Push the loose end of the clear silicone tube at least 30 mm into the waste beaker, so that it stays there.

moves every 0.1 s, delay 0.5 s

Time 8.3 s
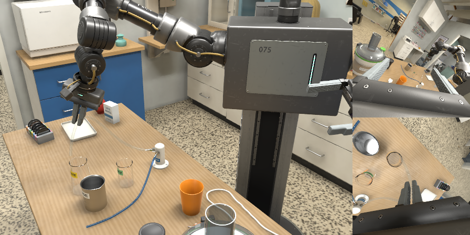C527 R428611467465592516407464504007e442517507 L580573406401507492490461592110e703599410

hold
R500503498502500500500
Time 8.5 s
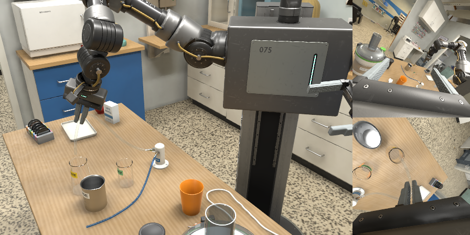C527 R430610466463591521407463497007e446513499 L580573405401507492490461592110e703599410

R500508496504501500500e505497479
R499517493507501500500e508498462
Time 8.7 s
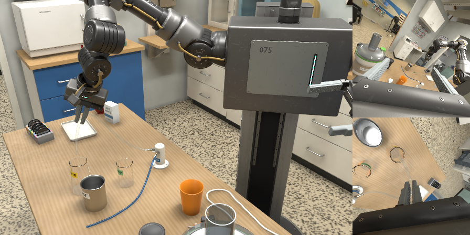C527 R429610466463590522407463495007e446512499 L580573406401507492490461592110e703599410

R499524490508501499500e507505453
R499528488508501499500
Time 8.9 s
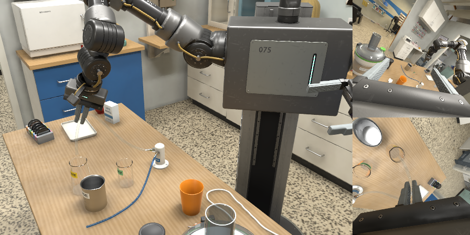C527 R429610466463591521407464495007e446512499 L580573406401507492490461592110e703599410

R499528488506501499500
R498527492502501500500
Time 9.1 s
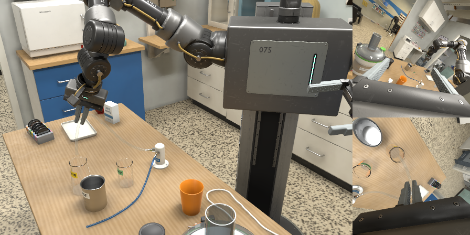C527 R429612465464590524407464495007e446512495 L580573406401507492490461592110e703599410

R499525494499501500500e491521489
R499523496497500500500e489520498
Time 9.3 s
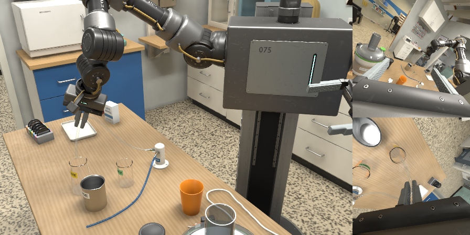C527 R429616464464589529407464494006e448512486 L580573406401507492490461592110e703599410

R500521496496500500500
R500517497
